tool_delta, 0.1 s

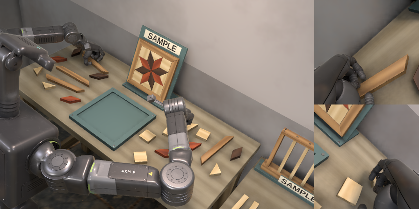R 175 1021 1001, -3 100 1, 49 0 87, 33, tips 15 14 109, 16 80 111, 6 44 74, -10 40 66, -21 39 59. L -199 1069 1440, 3 100 -3, -74 0 -67, 17, tips 17 -25 106, 17 -70 108, 6 -43 74, -10 -41 66, -21 -39 60. Base. Camera 1074, 7 67 74, 99 -10 0

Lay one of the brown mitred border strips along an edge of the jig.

R500500500500500500501t500500499i500500500m500499500r500501500l500499500 L500500500500500500498t500497500i501504500m500500500r500500500l500500500 B500500500
